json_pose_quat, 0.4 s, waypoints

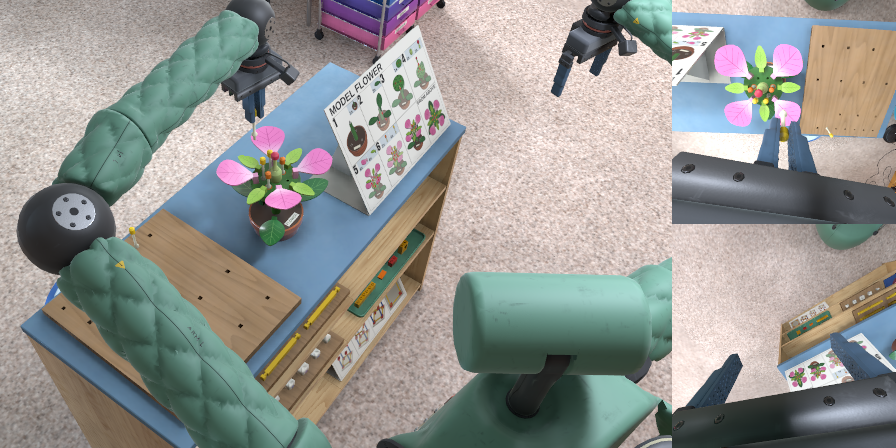R 493 -651 429, 0 0 -100, 0 100 0, 110. L 799 -71 393, 0 0 -100, -13 99 0, 11. Camera -77 450 1293, 48 -42 -77, -60 -80 5
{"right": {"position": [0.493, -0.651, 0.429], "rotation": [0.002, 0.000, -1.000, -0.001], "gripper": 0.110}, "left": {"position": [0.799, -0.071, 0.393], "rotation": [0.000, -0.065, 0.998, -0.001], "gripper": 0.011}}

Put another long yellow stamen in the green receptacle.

{"right": {"position": [0.494, -0.651, 0.429]}, "left": {"position": [0.785, -0.123, 0.312], "rotation": [-0.001, -0.095, 0.995, -0.003], "gripper": 0.000}}
